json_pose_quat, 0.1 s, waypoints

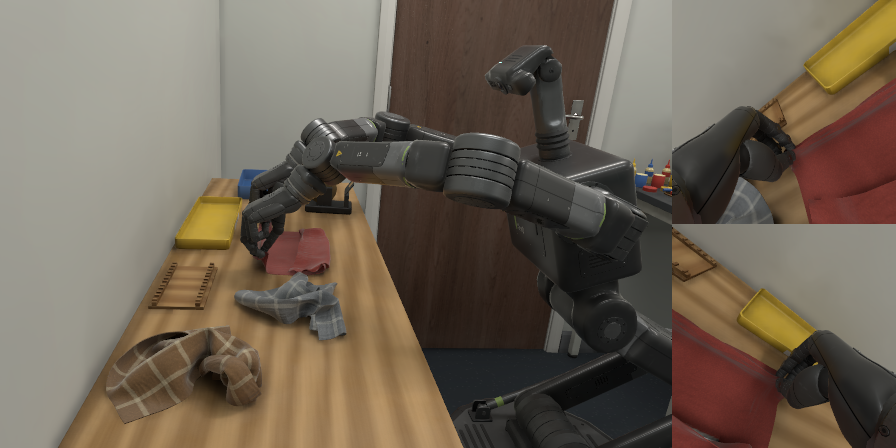R 713 -109 841, 8 0 -100, 100 -3 8, 0, tips 13 42 122, 17 54 125, 2 49 122, -10 43 56, -22 42 51. L 714 99 842, 8 0 -100, -100 3 -8, 0, tips 19 -44 122, 23 -56 126, 4 -45 120, -10 -43 56, -22 -42 51. Base. Camera 669 1080 1231, -9 -94 -32, -100 8 6
{"right": {"position": [0.713, -0.109, 0.841], "rotation": [0.026, 0.716, 0.697, 0.028], "gripper": 0.000, "thumb": [0.013, 0.042, 0.122], "index": [0.017, 0.054, 0.125], "middle": [0.002, 0.049, 0.122], "ring": [-0.010, 0.043, 0.056], "little": [-0.022, 0.042, 0.051]}, "left": {"position": [0.714, 0.099, 0.842], "rotation": [0.027, -0.698, 0.715, -0.028], "gripper": 0.000, "thumb": [0.019, -0.044, 0.122], "index": [0.023, -0.056, 0.126], "middle": [0.004, -0.045, 0.120], "ring": [-0.010, -0.043, 0.056], "little": [-0.022, -0.042, 0.051]}, "base": [0.000, 0.000, 0.000]}

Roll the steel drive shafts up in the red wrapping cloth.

{"right": {"position": [0.693, -0.109, 0.863], "rotation": [0.027, 0.716, 0.697, 0.027], "thumb": [0.020, 0.068, 0.108], "index": [0.020, 0.038, 0.117], "middle": [0.005, 0.040, 0.117], "ring": [-0.011, 0.043, 0.056], "little": [-0.022, 0.042, 0.052]}, "left": {"position": [0.693, 0.102, 0.864], "rotation": [0.026, -0.698, 0.715, -0.027], "thumb": [0.020, -0.071, 0.107], "index": [0.020, -0.035, 0.117], "middle": [0.005, -0.040, 0.116]}}
